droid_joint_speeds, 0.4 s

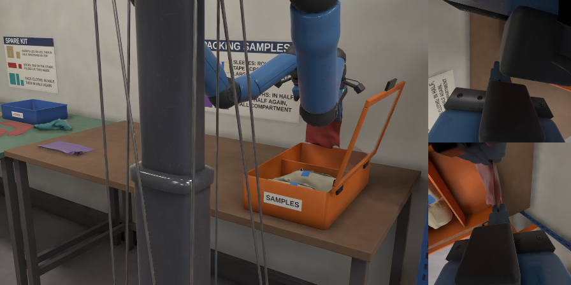R joints -13 31 86 -5 -93 -78, 675 -102 246, 40 0 -92, 92 -1 40, 4. L joints -20 34 80 -1 -88 -71, 679 -3 253, 41 -14 -90, -91 0 -42, 4. Torso joints 792. Base. Camera -797 -551 560, 81 53 -27, 55 -84 0

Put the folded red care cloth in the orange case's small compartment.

[0.04, 0.05, -0.28, -0.01, 0.34, -0.02, 1.00, 0.01, 0.07, -0.31, -0.04, 0.36, -0.01, 0.98, 0.000, 0.000, 0.000, 0.000]
